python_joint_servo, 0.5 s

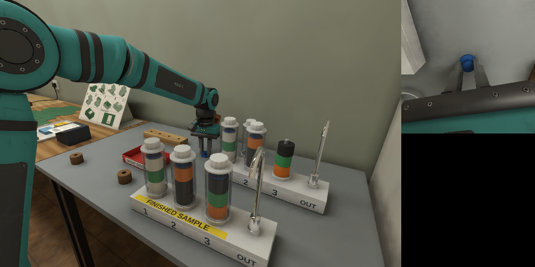R joints 10 13 99 0 68 -13, 754 -119 18, 0 0 -100, -6 100 0, 21. Camera 83 -430 396, 83 41 -37, 44 -90 -1
arm.servo_j([0.170, 0.221, 1.736, -0.001, 1.179, -0.231])
arm.gripper.move(0.021)

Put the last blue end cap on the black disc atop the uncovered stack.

arm.servo_j([0.172, 0.206, 1.699, -0.001, 1.230, -0.232])
arm.gripper.move(0.000)
